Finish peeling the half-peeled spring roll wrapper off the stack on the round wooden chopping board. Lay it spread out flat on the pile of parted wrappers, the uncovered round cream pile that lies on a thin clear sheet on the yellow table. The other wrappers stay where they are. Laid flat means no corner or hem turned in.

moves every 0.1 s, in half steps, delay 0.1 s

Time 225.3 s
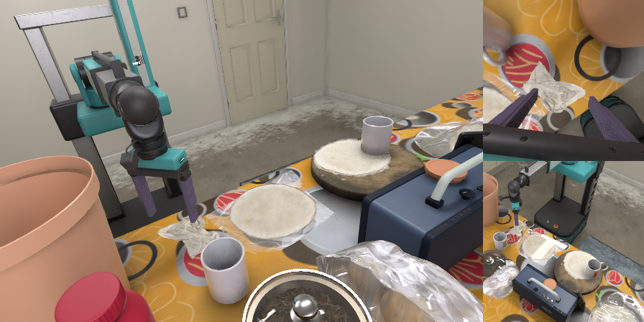C530 R448605381499600500405499531106e436535403

hold
R502500499500498500500
R502502501500496500500
R504502501500494500500
R504502501500492500497
R504502501500490500500
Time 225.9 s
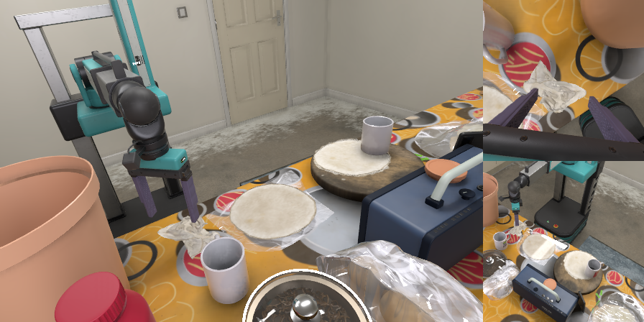C530 R449605381499600500404499529106e437536403

R502502501500488500500
R504502501500486500500
R504502501500484500494
R504502501500482500500
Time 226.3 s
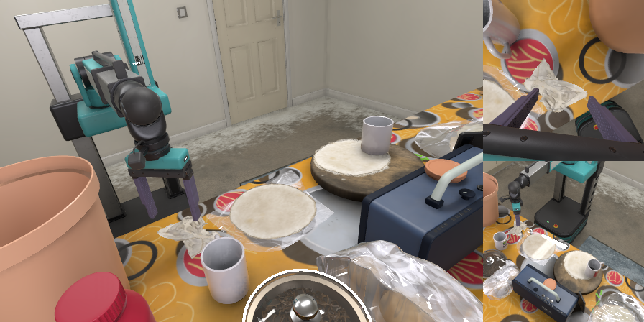C530 R450605382499600500402499520103e437536403

R504502501500482500495
R506502500500480500500
R506504500500476500495
R504504501499474498500
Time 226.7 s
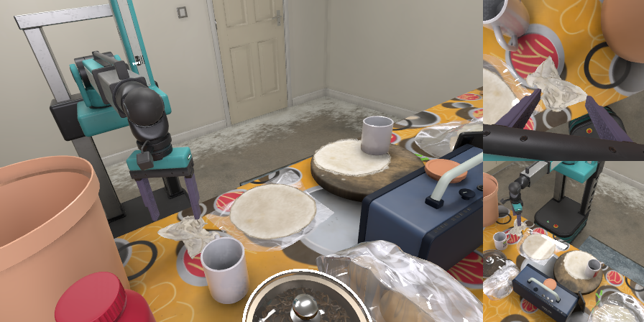C530 R451606382499600500400499507094e438536403

R504502501499472498494
R507502502500470500500
R509504502500468500493
R506504500500466500500
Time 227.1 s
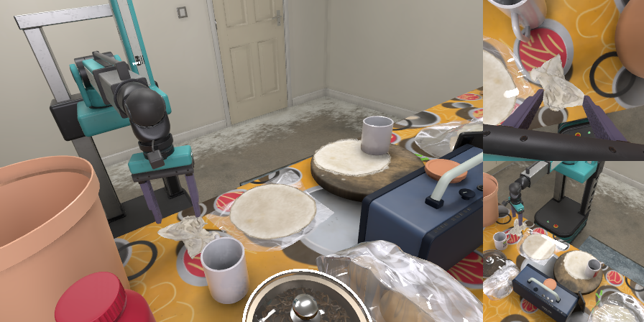C530 R452607382500600499401500487083e439537404

R506504500500464500493
R507504502500462500500
R507504502500462500495
R506504500500464500500
